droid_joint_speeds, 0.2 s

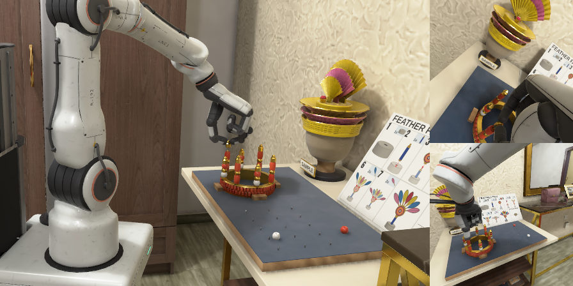R joints -63 -7 119 -52 57 53, 360 401 137, 0 0 -100, 97 25 0, 0, tips 24 51 155, 26 80 157, 9 64 89, -15 61 79, -31 59 72. Torso joints 367. Camera 378 -963 527, -4 96 -27, 100 6 6

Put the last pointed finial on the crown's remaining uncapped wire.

[0.00, 0.00, 0.01, 0.00, -0.01, 0.01, 1.00, 0.000, 0.000, 0.000, 0.000, 0.000, 0.000, 0.000, 0.000, 0.000, 0.000, 0.000, 0.000, 0.000, 0.000, 0.000, 0.000]
